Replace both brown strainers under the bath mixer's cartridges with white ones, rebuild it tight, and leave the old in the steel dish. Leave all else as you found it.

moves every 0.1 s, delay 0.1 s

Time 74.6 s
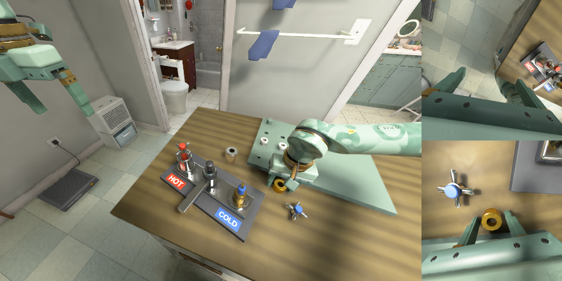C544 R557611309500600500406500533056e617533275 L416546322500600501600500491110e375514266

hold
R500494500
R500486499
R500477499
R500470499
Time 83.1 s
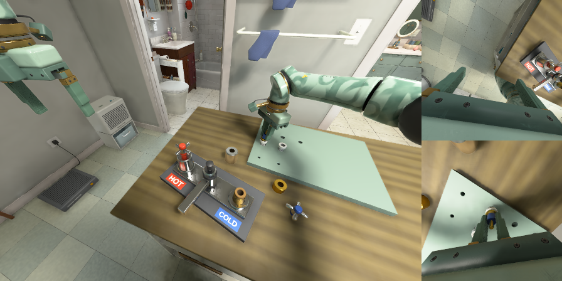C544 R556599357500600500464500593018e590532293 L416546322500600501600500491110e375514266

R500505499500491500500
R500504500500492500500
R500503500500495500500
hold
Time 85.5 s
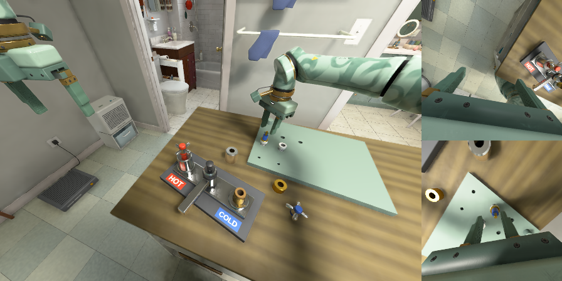C544 R554586353500600500458500591044e591525291 L416546322500600501600500491110e375514266

R475496456499514500500
R473498452499514500500
R472501451499514500500
R472503451500514500500
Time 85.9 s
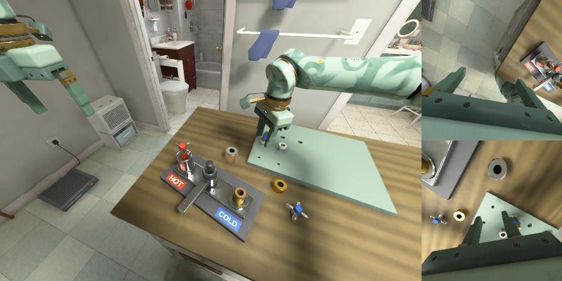C544 R543585335500600500476500597044e597522287 L416546322500600501600500491110e375514266

R472504451500514500500
R472504451499514500500
R472505450499514501500
R472506452499514500500
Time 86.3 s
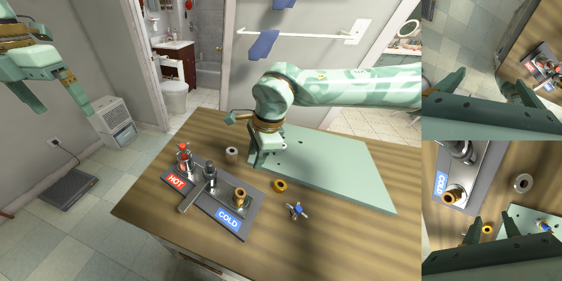C544 R531586315500600501497499600044e598522287 L416546322500600501600500491110e375514266

R474505456499514500500
R478505462499513500500
R485505473499510500500
R491503484500506500500
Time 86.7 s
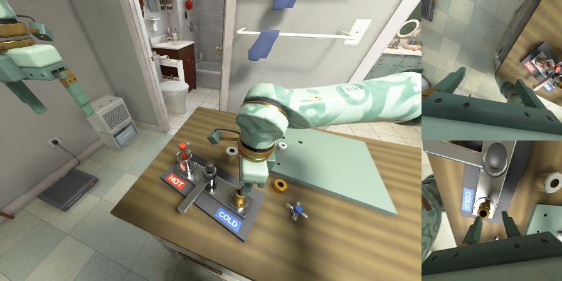C544 R521588298500600500516500599044e594524290 L416546322500600501600500491110e375514266

R496501493
hold
R500500499499500501500
hold
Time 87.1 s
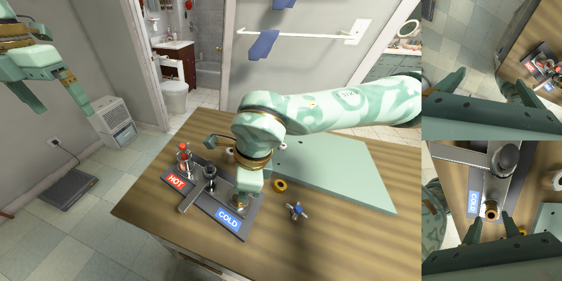C544 R520589295500600500520499598044e592525291 L416546322500600501600500491110e375514266

hold
R500503500
R500507500
R500509500
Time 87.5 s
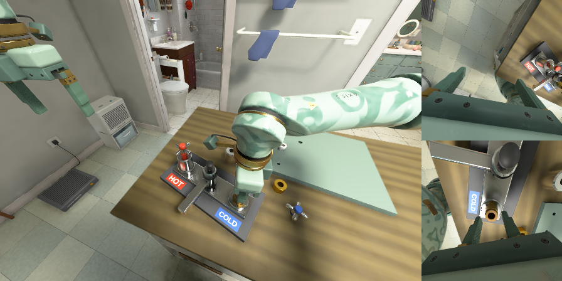C544 R520590295500600500520500598044e592525291 L416546322500600501600500491110e375514266

R500508499
R500505499
R500503499
hold
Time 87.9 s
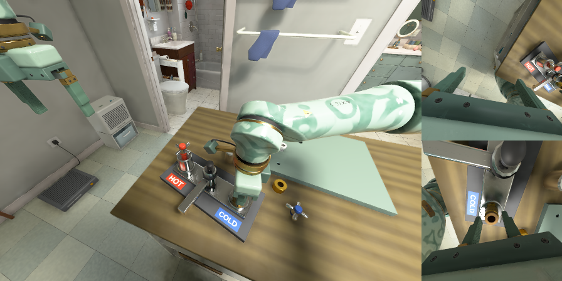C544 R520593295500600500520500598044e592527292 L416546322500600501600500491110e375514266

hold
R500500500500500500460
R500500500500500500460
R500500500500500500470
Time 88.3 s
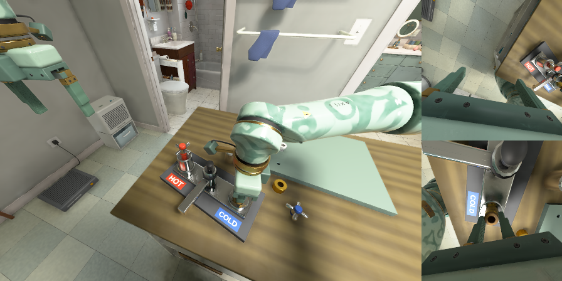C544 R520593295500600500520500598028e592528292 L416546322500600501600500491110e375514266

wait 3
R500497500
R500494500
R500486500
R500479500
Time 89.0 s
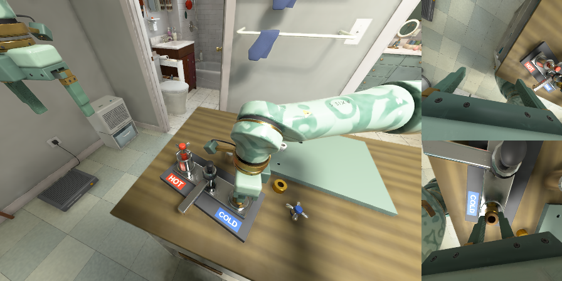C544 R520592295500600499520501598028e592527291 L416546322500600501600500491110e375514266

R500475500
R501471500
R506474499501501500500
R513481498500502499500
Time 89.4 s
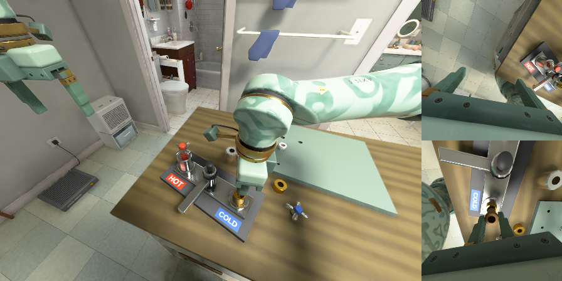C544 R520582295499600500520500598028e592522290 L416546322500600501600500491110e375514266

R526492497500504499500
R538495497500505500500
R547496496500505500500
R552496496499506500500
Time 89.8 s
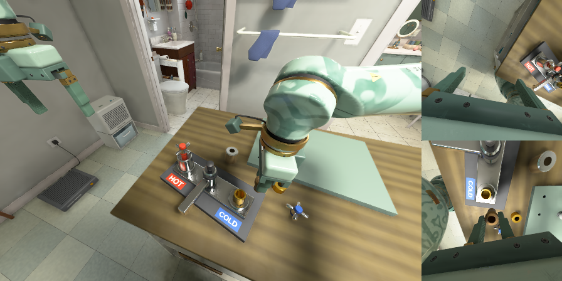C544 R533578294500600501526500597028e602519284 L416547322500600501600500491110e375514266

R554499495499506500500
R554501495500506500500
R554502495500505499500
R554502494500505499500
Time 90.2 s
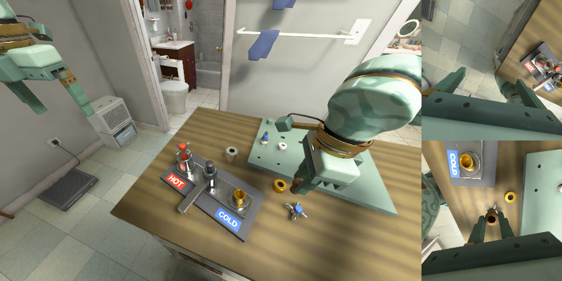C544 R555578293499600500534500594028e621522267 L416546322500600501600500491110e375514266

R553503493500505499500
R553504493500506499500
R553506492499506499500
R553506491500506500500
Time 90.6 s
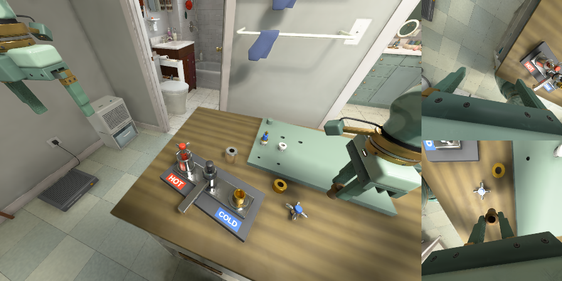C544 R578579290500600501541500591028e633529246 L416546322500600501600500491110e375514266

R553506491500505500500
R553507490500505499500
R553508489500505499500
R552508488500506499500
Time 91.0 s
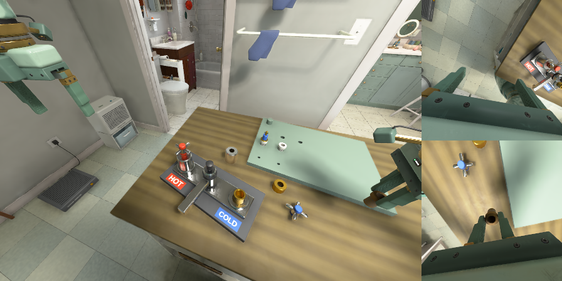C544 R601582286499600501549500587028e638538226 L416546322500600501600500491110e375514266

R552507487499506499500
R552507486499505499500
R552508485500505499500e495516474
R552508483500506499500
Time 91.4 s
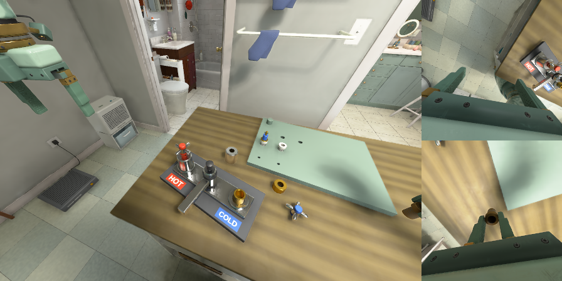C544 R623585280499600500555500583028e638546212 L416546322500600501600500491110e375514266

R552508482500506499500
R552508481500506499500
R551508481500506499500e496504487
R551507480499505499500e497504490
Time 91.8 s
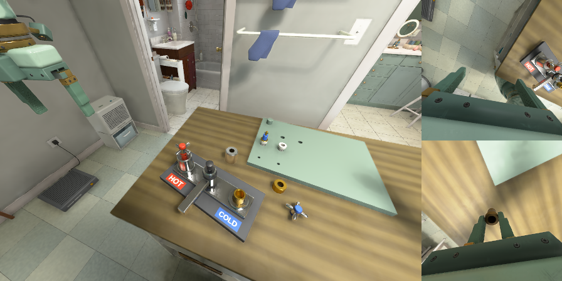C544 R644588272499600501563500578028e636550202 L416546322500600501600500491110e375514266

R551507479499505499500e497503491
R552507478500506499500
R551507477500506499500
R551507476500506498500
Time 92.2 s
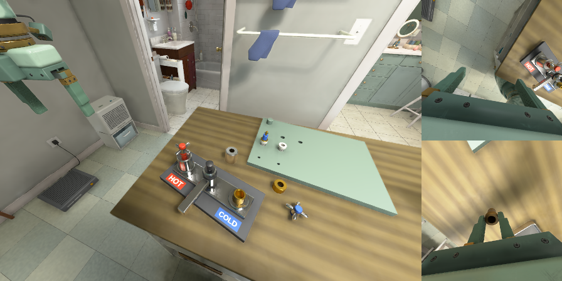C544 R665591263499600501569500573028e635551198 L416546322500600501600500491110e375514266

R551506476500506498500e502498506
R550505476499505499500e503498511
R546505478499505499500
R541504481500505498500
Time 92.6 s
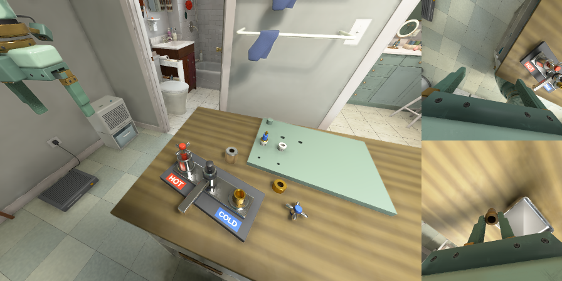C544 R686594252499600500574501567028e635550200 L416547322500600501600500491110e375514266

R530503486500505498500
R519502491
R510501496499501499500
hold
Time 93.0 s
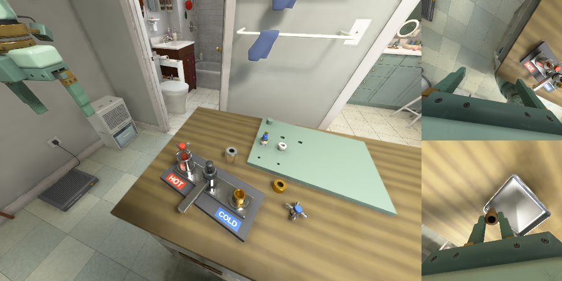C544 R696596247500600501578500563028e637548205 L416547322500600501600500491110e375514266

hold
hold
R513501504
R524502507
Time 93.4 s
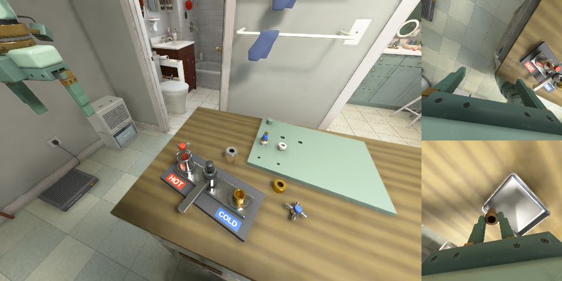C544 R697596247500600500578500563028e637547206 L416547322500600501600500491110e375514267

R519501506
R508500502
hold
hold
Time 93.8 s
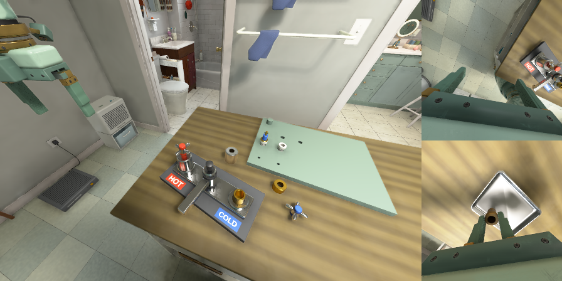C544 R703597249500600500578500563028e639544217 L416547322500600501600500491110e375514266

R500501500
R500504500
R500507499
R499510500
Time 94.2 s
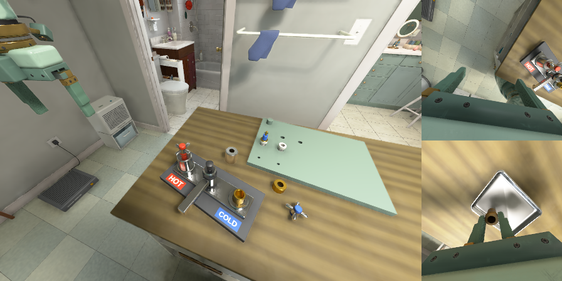C544 R704598249500600500578500563028e639544217 L416547322500600501600500491110e375514266

R500511500
R500511500
R500509500
R500506500
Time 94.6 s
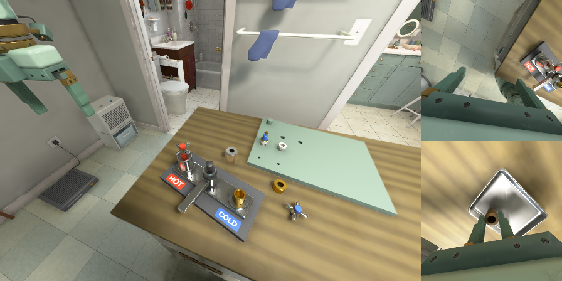C544 R703603249500600500578500563028e639544217 L416547322500600501600500491110e375514266

R500504500
R499503500
hold
R500503499
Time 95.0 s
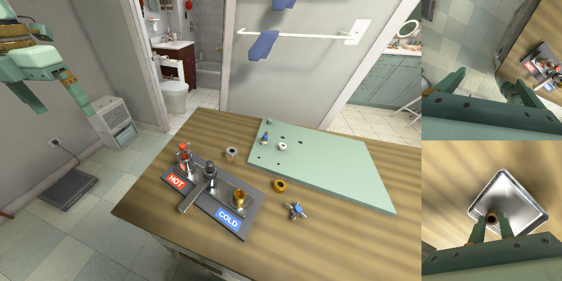C544 R704604249501600500578500563028e639545217 L416547322500600501600500491110e376514267

hold
hold
R501500500
hold
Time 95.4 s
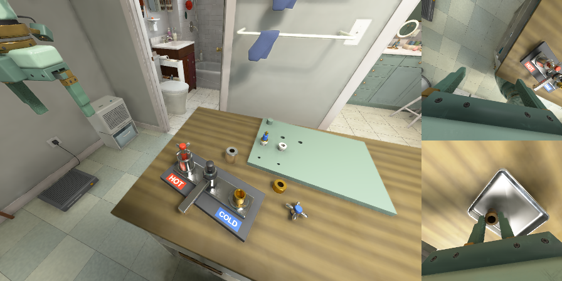C544 R704604249500600500578500563028e639544218 L416547322500600501600500491110e376514267

hold
hold
R499500499500500500516
hold
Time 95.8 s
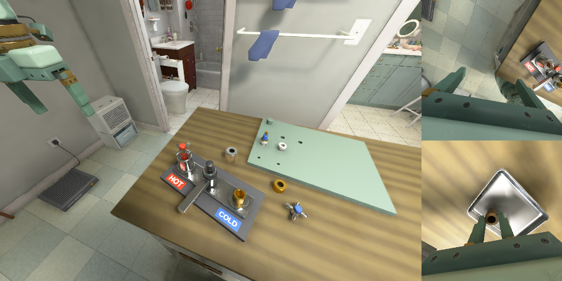C544 R704604249500600500578500563028e639544218 L416547322500600501600500491110e375514266

hold
hold
hold
hold
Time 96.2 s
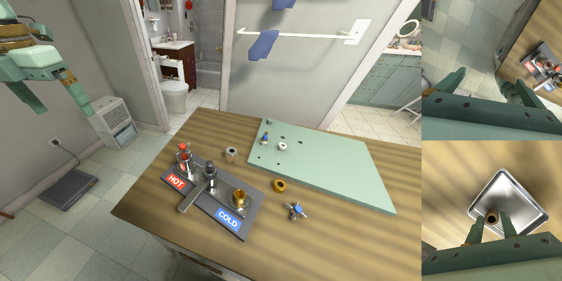C544 R704604249500600500578500563044e639544217 L416547322500600501600500491110e375514266

hold
R500494500
R499486500
R495483502500501500500
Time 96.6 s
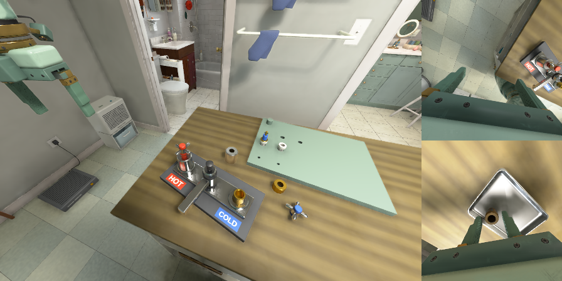C544 R704602249500600500578500563044e639544217 L416547322500600501600500491110e375514266

R490484506500502500500
R480487513500503500500
R470488521500504500500
R461490527500505500500
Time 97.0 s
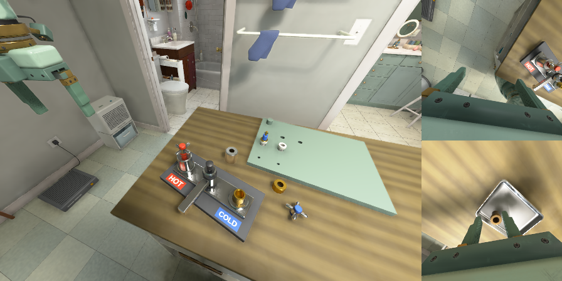C544 R697596253500600500580500560044e638545213 L416547322500600501600500491110e375514266

R455492531500505501500
R453493533500505501500e498503496
R453494534500505501500e500503503
R452495534500506501500e501501506
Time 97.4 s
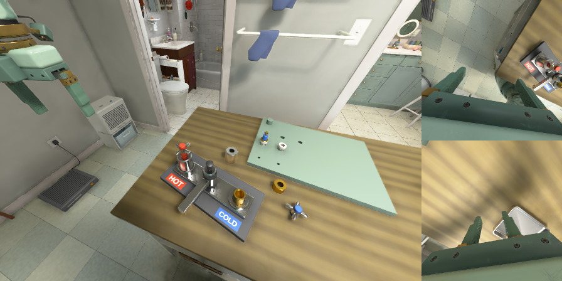C544 R680593267501600500584499554044e637546208 L416547322500600501600500491110e375514266

R452496534500506501500e502497511
R453496533500505501500e502496514
R453497533500505501500
R453497533500505502500
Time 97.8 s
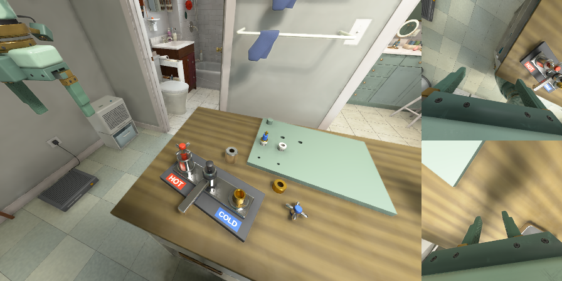C544 R660591281501600500588499547044e638546211 L416547322500600501600500491110e375514266

R453498533500505501500
R453498534500505501500
R453498533500505501500
R453498533500505501500
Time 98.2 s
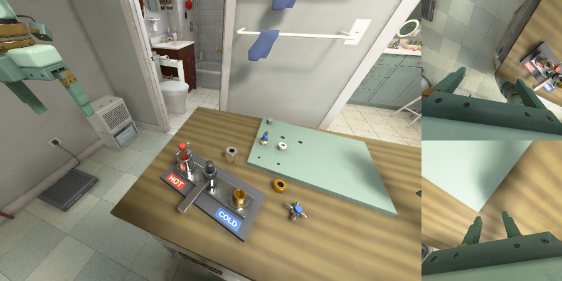C544 R641590296501600500592499540044e639542222 L416546322500600501600500491110e375514266

R454498533500505500500e496486536
R454498534500505500500e493486539
R454498534501505501500e490487541
R454500533501505501500e488489540
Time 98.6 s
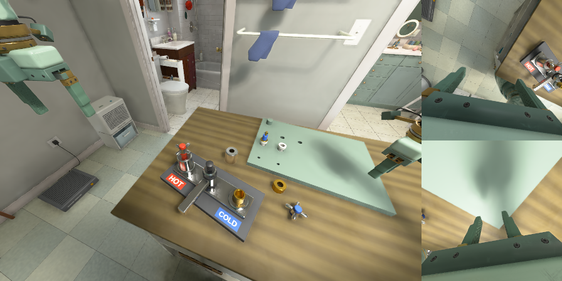C544 R621590310501600500594499534044e637537237 L416547322500600501600500491110e375514267

R454499534501506500500
R454498534500506500500
R454498534500505500500
R455499534501505500500
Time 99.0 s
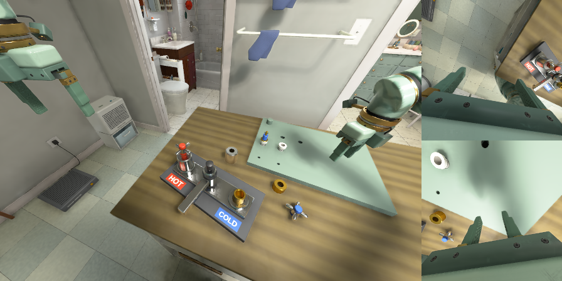C544 R601589324501600499597499526044e630532255 L416546322500600501600500491110e375514266

R455499533501505500500
R454499533501505501500
R454499534500505501500
R455499534500505500500
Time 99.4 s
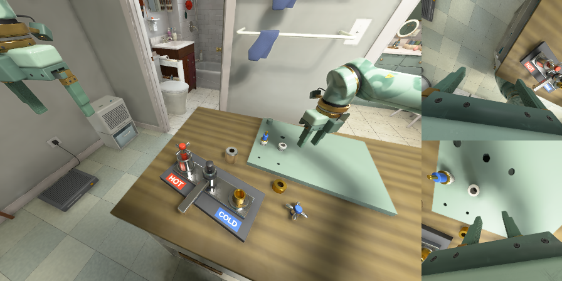C544 R582589339500600500598500518044e619531273 L416546322500600501600500491110e375514266

R455499534501505500500
R458499532502505500500
R462499528501505500500
R472499521501504500500
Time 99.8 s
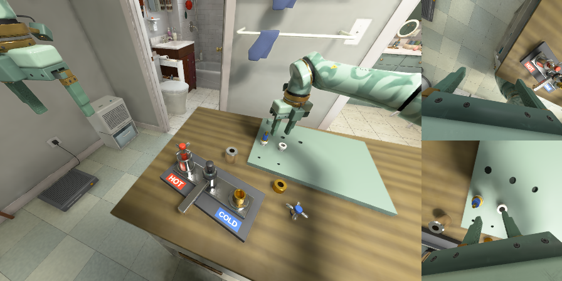C544 R564589352500600500599500511044e601531287 L416547322500600501600500491110e375514266

R482499514501503500500
R492499507
hold
hold
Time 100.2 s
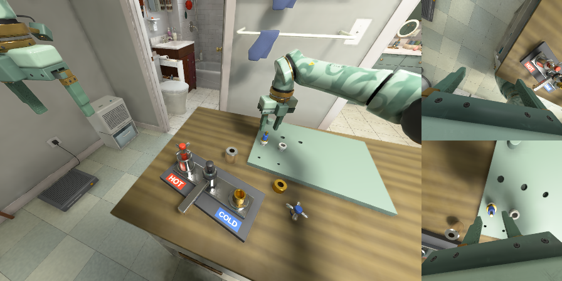C544 R557589357500600500600500507044e591532293 L416547322500600501600500491110e375514266

hold
hold
R500503499
R499508499
R499516499
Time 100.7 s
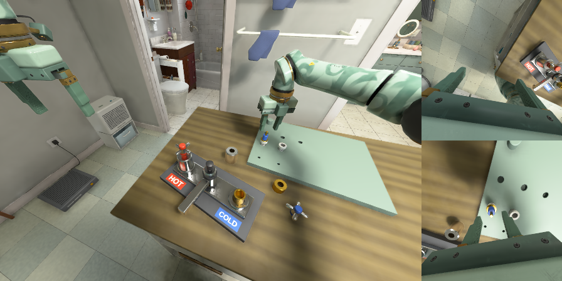C544 R557589357500600500600500507044e591532293 L416547322500600501600500491110e375514266

R500523499
R500528499
R500528500
R500520500
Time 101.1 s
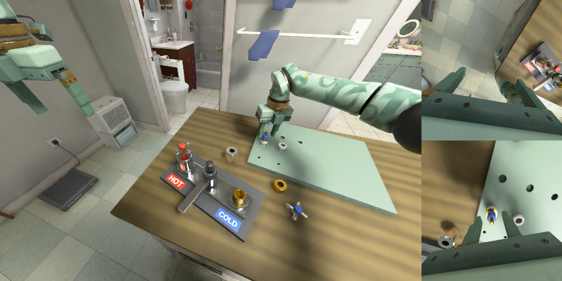C544 R556599357500600500600500507044e591537293 L416547322500600501600500491110e375514266

R500509500
hold
hold
R500499499500500500460
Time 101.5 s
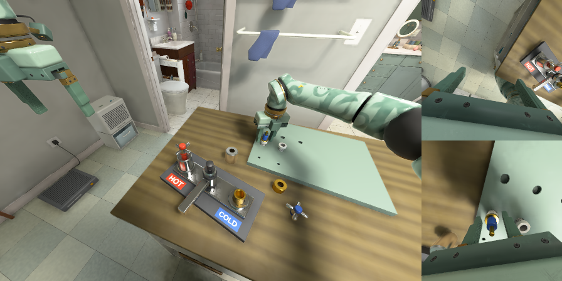C544 R556604357500600500600500507044e591540294 L416546322500600501600500491110e375514266

R500500499500500500460
R500499499500500500460
R500499500500500500490
R500499500500500500490
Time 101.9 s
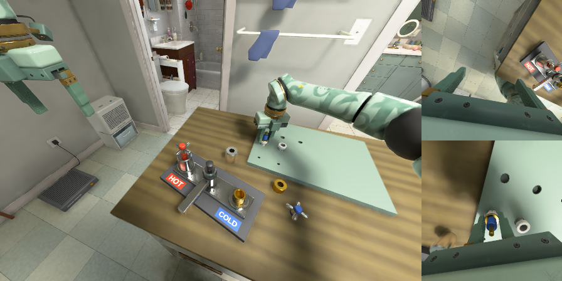C544 R556604357500600500600500507028e591540294 L416547322500600501600500491110e375514266

R500499499500500500490
hold
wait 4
R500489500
R500479499
